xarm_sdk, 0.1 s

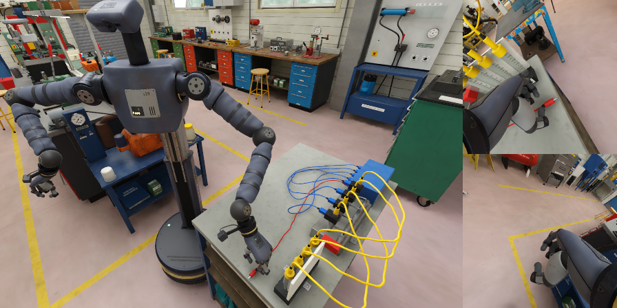R 292 -481 122, 11 3 -99, -4 -100 -4, 17, tips 17 25 106, 17 69 108, 6 43 74, -10 40 66, -21 40 59. L 524 441 34, 5 -9 -99, -67 -74 3, 13, tips 17 -27 106, 17 -68 108, 6 -44 74, -10 -41 66, -22 -40 59. Base. Camera 901 412 807, -81 -7 -59, -6 100 -4
right.set_servo_cartesian([291.6, -480.9, 121.7, -177.8, -6.2, -2.6])
right.set_gripper_position(148)
right.move_thumb(17.1, 24.7, 106.2)
right.move_index(17.0, 69.2, 108.0)
right.move_middle(6.1, 43.5, 74.2)
right.move_ring(-9.6, 40.0, 65.9)
right.move_little(-21.4, 39.5, 59.2)
left.set_servo_cartesian([523.8, 440.7, 33.9, 178.0, -5.8, -42.0])
left.set_gripper_position(119)
left.move_thumb(17.3, -27.2, 106.4)
left.move_index(17.3, -67.6, 107.6)
left.move_middle(5.9, -43.7, 73.9)
left.move_ring(-9.8, -40.5, 65.6)
left.move_little(-21.7, -39.5, 59.3)
base.move(0.0, 0.0, 0.0)

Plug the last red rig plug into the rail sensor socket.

right.set_servo_cartesian([291.5, -480.7, 121.7, -177.8, -6.2, -2.6])
right.move_thumb(17.0, 24.5, 106.3)
right.move_index(17.1, 69.6, 107.8)
right.move_middle(6.2, 43.6, 74.2)
right.move_ring(-9.6, 40.0, 65.8)
right.move_little(-21.2, 39.5, 59.0)
left.set_servo_cartesian([524.7, 441.4, 30.8, 178.1, -5.8, -41.9])
left.set_gripper_position(115)
left.move_thumb(17.2, -27.4, 106.6)
left.move_index(17.0, -68.0, 107.7)
left.move_middle(5.9, -43.9, 74.0)
left.move_ring(-9.8, -40.5, 65.4)
left.move_little(-21.6, -39.5, 59.4)
